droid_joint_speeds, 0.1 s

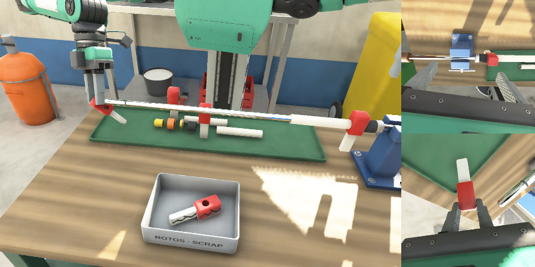R joints 83 56 -82 122 -111 76 -88, 569 -207 113, 40 16 -90, 35 88 31, 29. L joints 140 71 -125 102 107 -99 27, 507 473 264, 0 0 -100, 0 -100 0, 110. Torso joints 547. Camera 1035 193 454, -76 -21 -62, -29 96 3

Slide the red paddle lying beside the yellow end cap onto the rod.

[0.05, 0.03, -0.06, 0.14, -0.43, -0.06, -0.34, 1.00, 0.00, 0.00, 0.00, 0.00, 0.00, 0.00, 0.00, 0.00, 0.000]
